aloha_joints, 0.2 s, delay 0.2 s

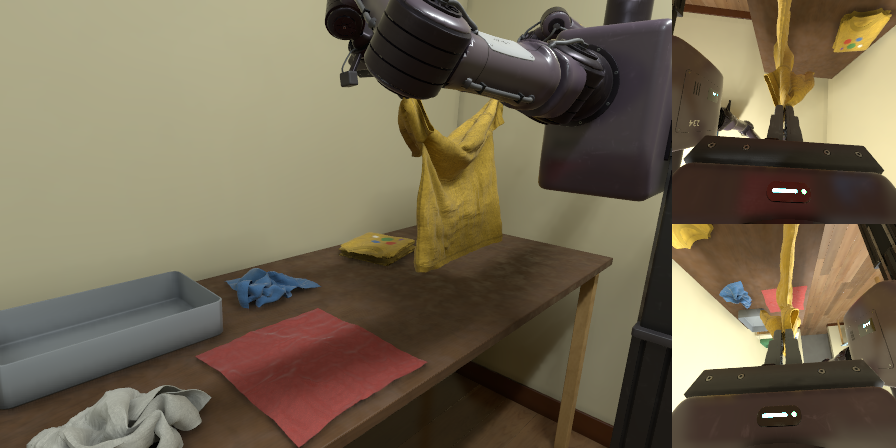R joints 133 79 -96 114 -84 56 54, 377 -221 1312, 1 70 -71, -100 1 0, 4. L joints 121 86 -87 118 -70 59 62, 374 202 1315, 0 -82 -57, 100 0 0, 3. Torso joints 820. Base. Camera -202 935 1271, 70 -67 -25, -69 -73 2
[2.111, 1.495, -1.524, 2.066, -1.225, 1.033, 1.082, 0.02, 2.328, 1.387, -1.674, 1.996, -1.473, 0.976, 0.944, 0.04, 0.820, 0.000, 0.000, 0.000]

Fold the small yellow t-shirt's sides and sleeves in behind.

[2.113, 1.494, -1.518, 2.061, -1.225, 1.045, 1.080, 0.03, 2.404, 1.386, -1.749, 1.993, -1.463, 0.994, 0.946, 0.03, 0.820, 0.000, 0.000, 0.000]
